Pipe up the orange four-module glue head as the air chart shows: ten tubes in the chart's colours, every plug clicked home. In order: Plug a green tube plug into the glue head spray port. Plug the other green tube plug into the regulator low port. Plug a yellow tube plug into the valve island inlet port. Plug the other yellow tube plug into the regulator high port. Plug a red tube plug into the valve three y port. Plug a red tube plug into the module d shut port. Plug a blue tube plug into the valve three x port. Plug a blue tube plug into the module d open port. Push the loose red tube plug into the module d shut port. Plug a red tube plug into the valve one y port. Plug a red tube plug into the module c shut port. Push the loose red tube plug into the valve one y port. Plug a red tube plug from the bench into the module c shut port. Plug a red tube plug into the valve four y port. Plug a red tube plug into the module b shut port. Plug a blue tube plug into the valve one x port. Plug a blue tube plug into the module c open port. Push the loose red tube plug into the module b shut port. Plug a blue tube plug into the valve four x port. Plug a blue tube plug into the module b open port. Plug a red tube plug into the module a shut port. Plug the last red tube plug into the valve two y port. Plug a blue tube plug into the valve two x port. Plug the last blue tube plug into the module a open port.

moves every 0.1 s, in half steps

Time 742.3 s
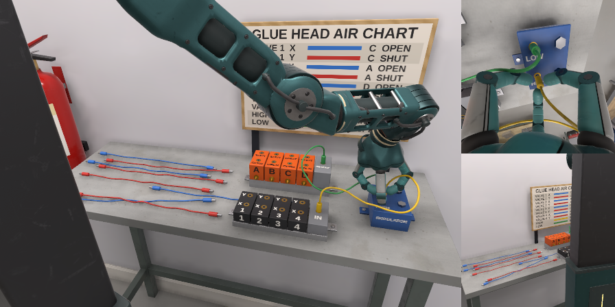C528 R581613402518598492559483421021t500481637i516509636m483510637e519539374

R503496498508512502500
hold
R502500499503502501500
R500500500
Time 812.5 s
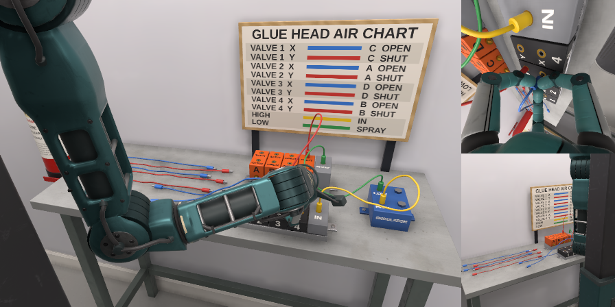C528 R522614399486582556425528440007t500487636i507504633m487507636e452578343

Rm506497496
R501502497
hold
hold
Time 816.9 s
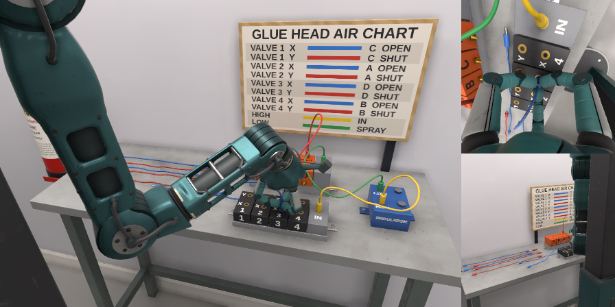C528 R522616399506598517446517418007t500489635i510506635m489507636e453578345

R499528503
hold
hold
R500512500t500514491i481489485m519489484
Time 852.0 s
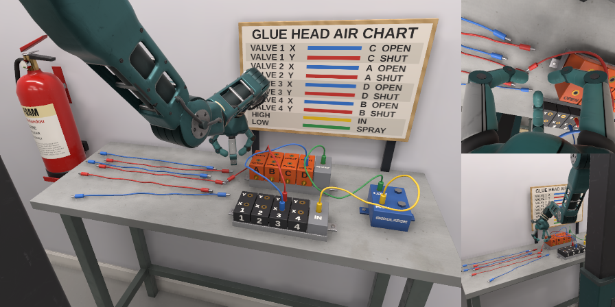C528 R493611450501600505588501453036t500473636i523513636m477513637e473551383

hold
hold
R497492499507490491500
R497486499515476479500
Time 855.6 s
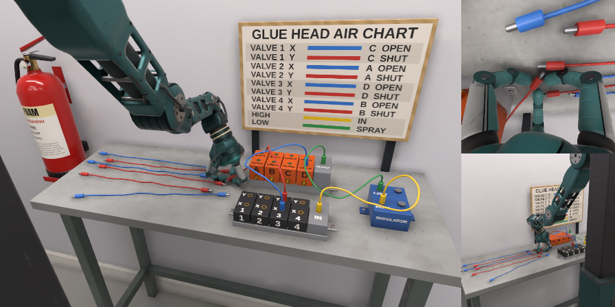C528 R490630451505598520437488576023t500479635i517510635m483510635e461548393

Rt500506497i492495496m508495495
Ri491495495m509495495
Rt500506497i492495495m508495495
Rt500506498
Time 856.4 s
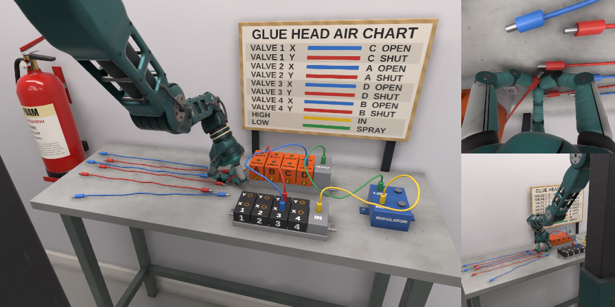C528 R490630451505598520437488576010t500482635i510506633m490506633e461548393

R502494499
R500486500501502497500
R493482499501516497500
R481484497500534500500
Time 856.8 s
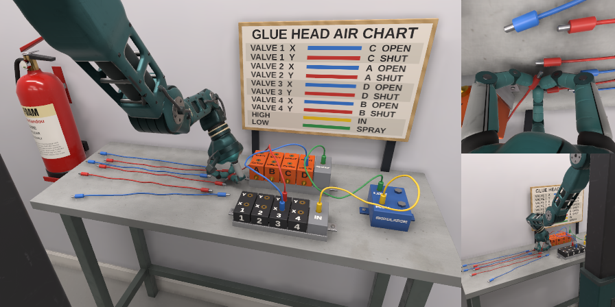C528 R489627450508598520442488581010t500482635i510506633m490506633e460549392

R470484500500556500500
R462484498500572500500
R458486498500580500500
R455490497499582503500
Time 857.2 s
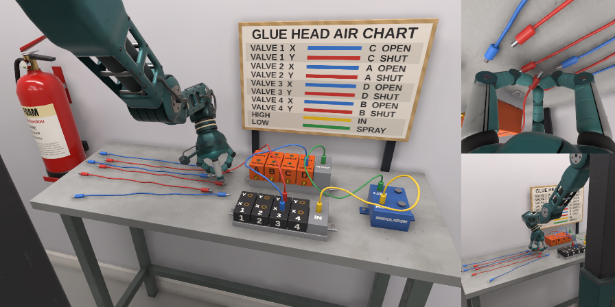C528 R483625450516598515482488598010t500482635i510506633m490506633e458545397

R453494496501582502500
R453496496501582502500
R451500497501582502500
R452502499501582502500
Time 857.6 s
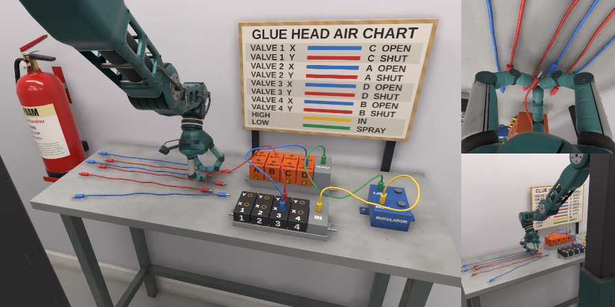C528 R471624449521598503546487588010t500482635i510506633m490506633e458541402

R454506498500582500500
R457508496501582502500
R462510497501582502500
R466512497501580502500
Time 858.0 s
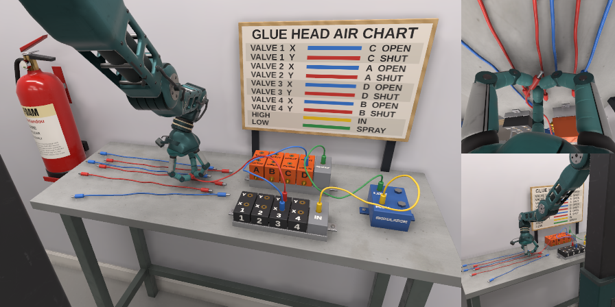C528 R462626448519598491587487547010t500482635i510506633m490506633e457541402

R475512497501564502500
R484512498501544502500
R493512499500522500500
R497512499i495497496
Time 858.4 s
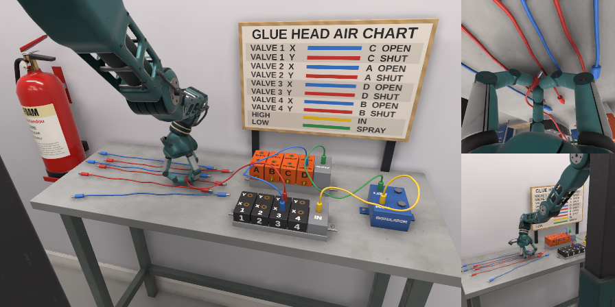C528 R459628447516598485597488522010t500482635i510506633m490506633e457543400

R500508500t500506497i498499498m503498498
Rt500502499i503502501m497502501
Rt500499501i507504504m492504504
R500500500t500498501i508505504m491505504
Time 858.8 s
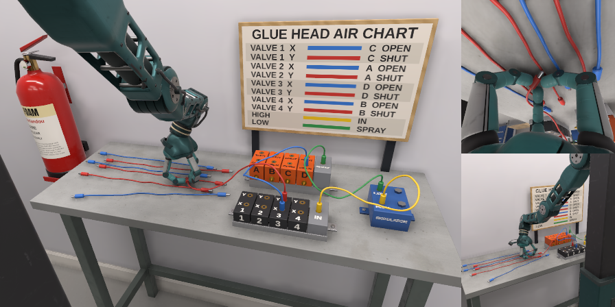C528 R459629448516598486597488522014t500481636i512507634m488507634e457542401

Ri507504503m492505503
Ri503502501m497502501
hold
Rm501499500
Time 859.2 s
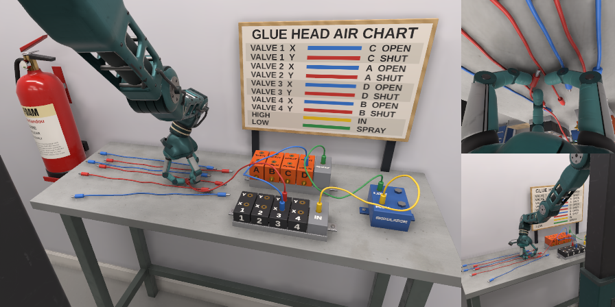C528 R459629448516598486597488522025t500479637i518510637m481511637e457542401

R500492500
R500480500
R499468498
R499466498
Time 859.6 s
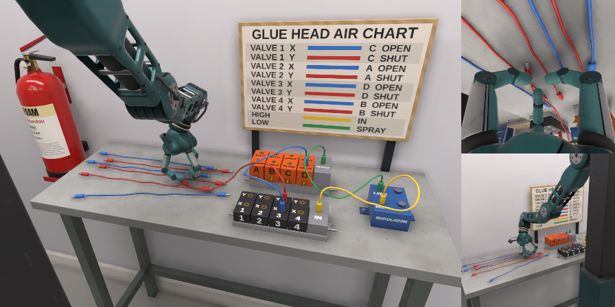C528 R459624447516598486597488522024t500479637i518510637m482510637e457545398

R499478498
R500490500
hold
hold
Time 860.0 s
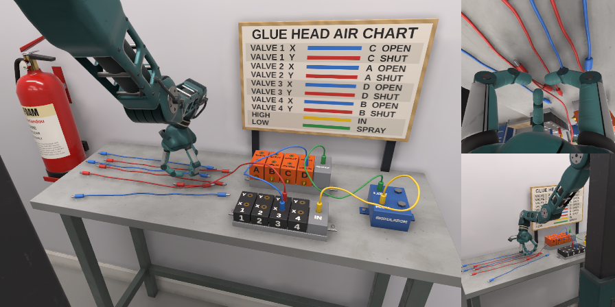C528 R459622447516598486597488522024t500479637i518510637m482510637e457546397

hold
hold
hold
hold
R494488502505500507500t500496500i504502500m496502500
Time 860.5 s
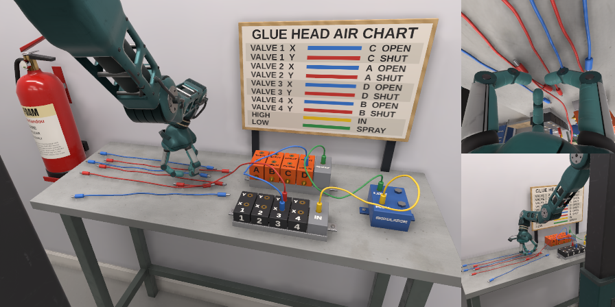C528 R459622447516598486597488522024t500479637i518510637m482510637e457546397

R484480504511500511500t500490500i508505500m491505500
R458486509518498516500t500490501i509505500m491505500
R434500513523498523500t500493500
R420512516524496527500
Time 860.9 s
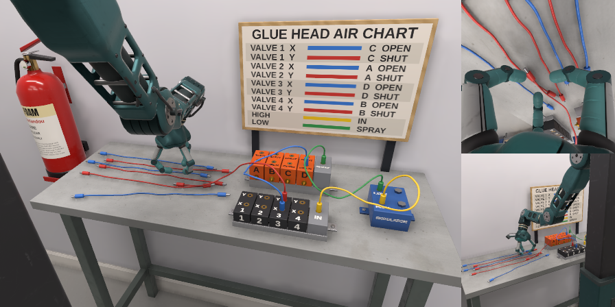C528 R451620450504600497597496522044t500469637i526515637m474515637e455551391

R423522517523496525500
R444526512520498522500
R470528506515500515500
R490526502508500510500
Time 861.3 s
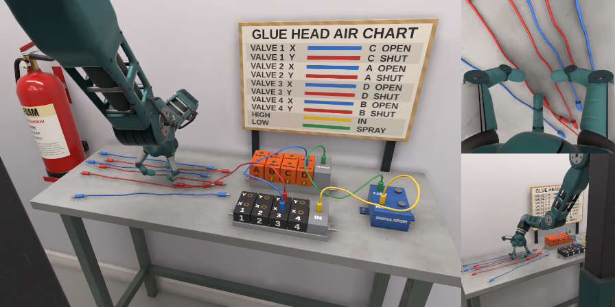C528 R439624452490599510597507524046t500468637i527516637m473515637e454553387

R497526499
R502518499
R500510500
R497504493
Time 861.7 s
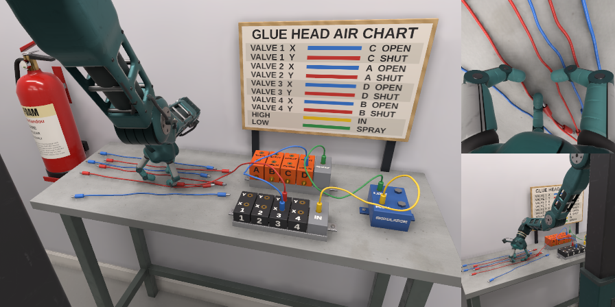C528 R438629453488598512597509524046t500468637i527516637m473515637e454553387

R494502481
R493500473
R493500473
R494500474
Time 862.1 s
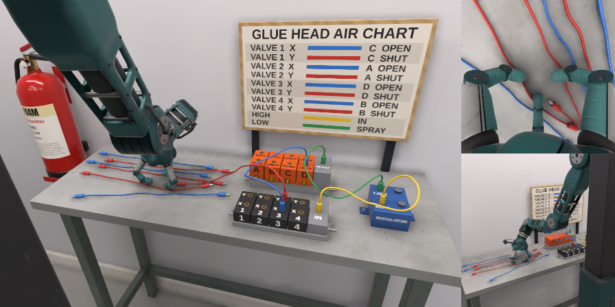C528 R437629448488598512597509524046t500468637i527516637m473515637e453556382

R493498477
R496488486
R500478500
R502466506
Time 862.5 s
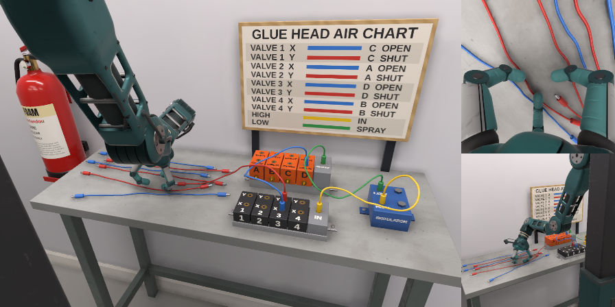C528 R436627445488598513597509524046t500468637i527516637m473515637e452558378

R502462504
R500474500
hold
hold
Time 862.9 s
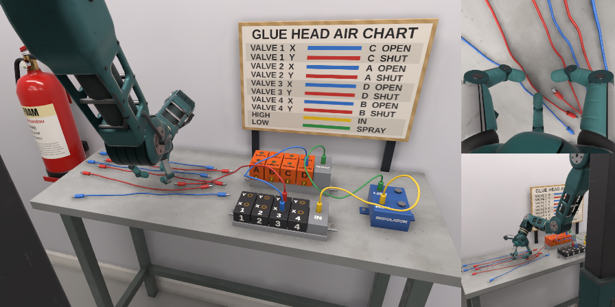C528 R436621445488598512597509524046t500468637i527516637m473515637e452558378

hold
R505478502496504506500
R515454500492508512500
R544438501488516522500
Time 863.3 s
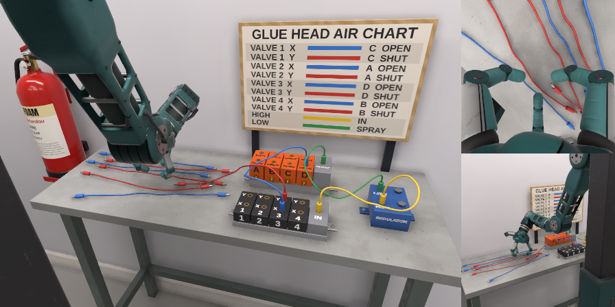C528 R438615445483598509597515520046t500468637i527516637m473515637e453558378

R573442498483522531500t500501500i497499500m503498500
R592460496479524539500t500507500i493496500m508496500
R594480496482524540500t500511500i491495500m505497500
R568502496488522533500t500506500i495497500m505497500
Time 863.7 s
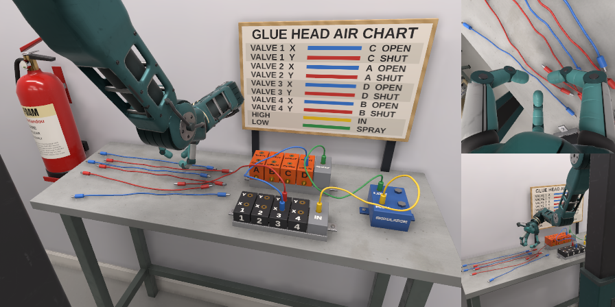C528 R455608445458591503591542500032t500476637i521512637m479512637e466553384

R533514497492516523500t500503500i495497500m504498500
R508512499t500502500
R501504502501502502500i498499500
Rt500501499i497498498m503498498
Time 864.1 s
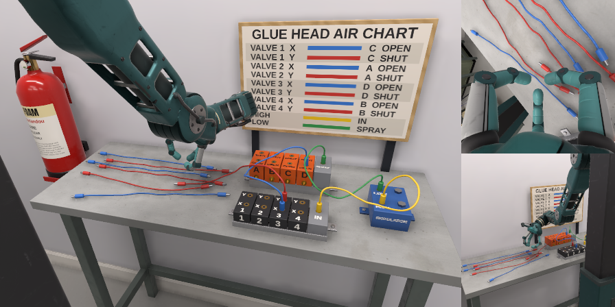C528 R457610444451587503587549495025t500479637i518510637m482510637e471550386

R499502498500500500500t500504497i492496495m508495495
R500502500t500501500i501500500m500500499
R500510500i502501501m498501501e500512500
R500526500e500528500
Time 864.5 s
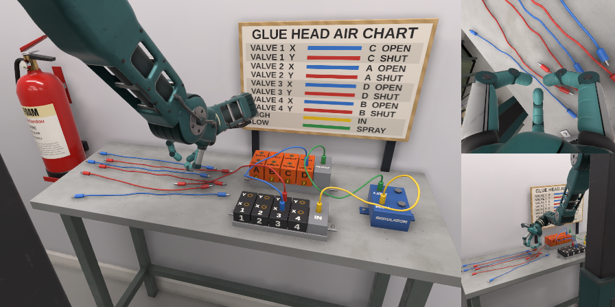C528 R458611444451587503587549495022t500480636i516509636m484509635e471551386

R499542498e500540500
R500548500e501542502
R501546502e501542502
R501536502e499544498
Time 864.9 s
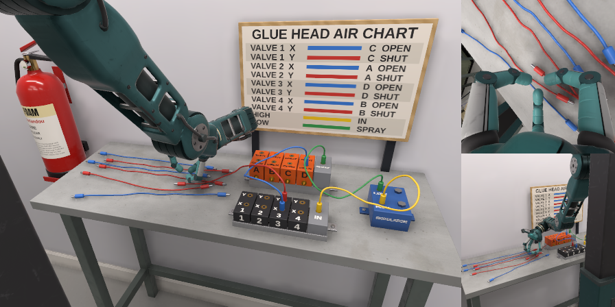C528 R457621444451587503587549495023t500480636i517510636m482510636e471560386

R500518500e498530496
hold
hold
hold
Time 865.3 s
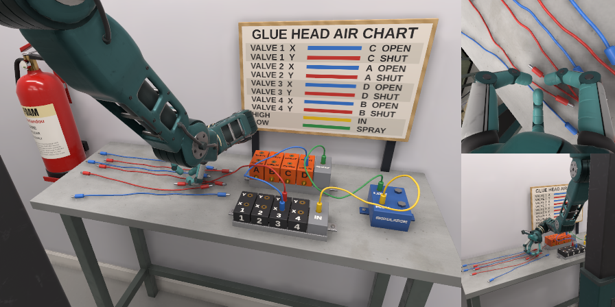C528 R457622444451587503587549495023t500480636i517510636m482510636e471563385

hold
R490516502t500501500i499499500m501499500
R481528501498502501500t500502499i498499499m502499499
R480530500t500504498i495497497m505497497
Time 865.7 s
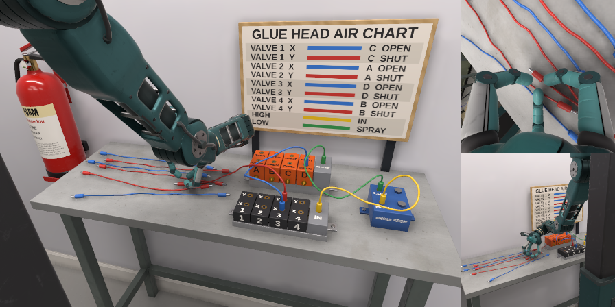C528 R455626445451587503587549494021t500481636i516509636m484510636e470563386

R485526500t500501500i499500500m501499500
R492522501i501500501
R496516500t500501501i502501502m500500502
R497514499t500504501m503498502
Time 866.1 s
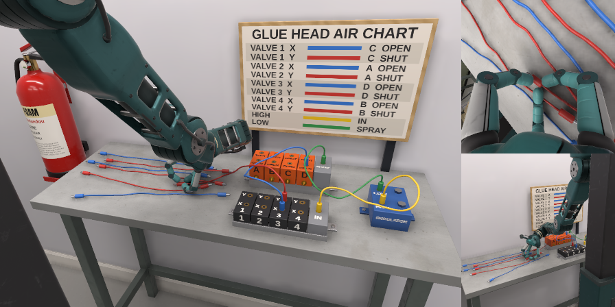C528 R454629445451587504587549494016t500483636i514508634m486508635e470562387

R497516499m503498501
Rt500505500m503498501
Rm504498500
Rm499500500
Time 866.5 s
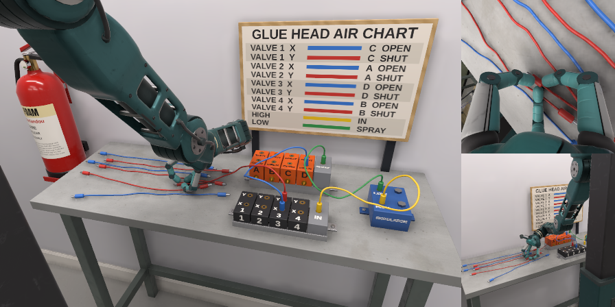C528 R454629445451587504587549494014t500485637i514508635m488507637e470562387

Rt500505500
hold
hold
hold
Rt500502498i498499499m503498498
